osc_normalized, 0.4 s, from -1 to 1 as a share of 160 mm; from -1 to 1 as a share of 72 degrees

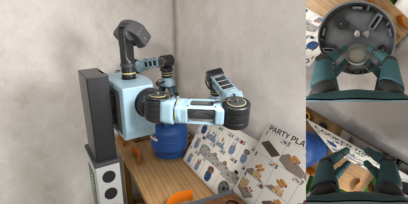R 461 -118 992, 25 11 -96, 42 -91 0, 32, tips 19 -24 131, 19 24 131, -19 24 131, -19 -24 131. L 330 176 1022, 0 0 -100, -42 91 0, 40, tips 19 28 131, 19 -28 131, -19 -28 131, -19 28 131. Base. Camera -309 -1053 1466, 39 87 -31, 90 -42 -5

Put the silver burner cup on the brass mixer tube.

[0.000, 0.000, 0.000, 0.000, 0.000, 0.000, 0.44, 0.000, 0.000, 0.000, 0.000, 0.000, 0.000, 0.000, 0.000, 0.000, 0.000, 0.000, 0.000, -0.001, -0.002, -0.048, 0.000, 0.000, 0.000, 0.55, 0.000, 0.000, 0.000, 0.000, 0.000, 0.000, 0.000, 0.000, 0.000, 0.000, 0.000, 0.000, 0.000, 0.000, 0.000]
